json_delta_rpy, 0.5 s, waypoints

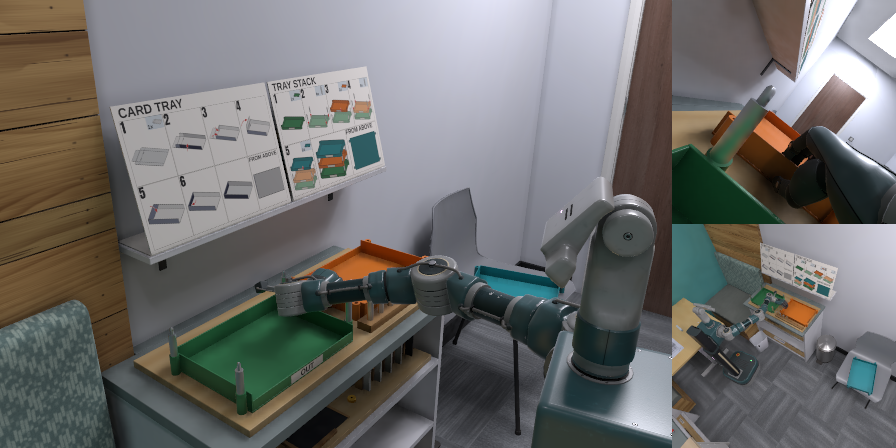R 690 -444 841, 1 -58 -81, 0 -81 58, 4, tips 15 34 124, 21 55 125, 4 52 124, -13 50 121, -27 53 110. Base. Camera 65 740 1566, 42 -83 -36, -89 -45 0

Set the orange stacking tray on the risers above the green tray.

{"arm": {"position": {"x": 0.0, "y": -0.8, "z": 12.6}, "rotation": {"roll": -1.9, "pitch": 0.3, "yaw": 0.0}, "grip": 0.00, "thumb": {"thumb_x": 2.4, "thumb_y": 21.5, "thumb_z": -8.1}, "index": {"index_x": -0.7, "index_y": -12.0, "index_z": -5.0}, "middle": {"middle_x": 0.0, "middle_y": -2.3, "middle_z": -1.2}, "ring": {"ring_x": 0.0, "ring_y": -1.1, "ring_z": 0.0}, "little": {"little_x": 1.0, "little_y": -3.0, "little_z": -1.0}}}
